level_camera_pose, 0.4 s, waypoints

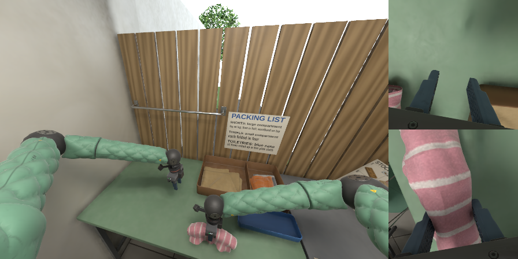R 84 752 341, 0 100 0, 25 0 97, 49. L -101 659 546, 7 100 -2, 34 0 94, 40. Base. Camera 821, 0 46 89, 100 0 0
R521688335500600500525500597049 L475665387507600498534500594040 B500500500

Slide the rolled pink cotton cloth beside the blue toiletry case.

R530679339500600500525500597047
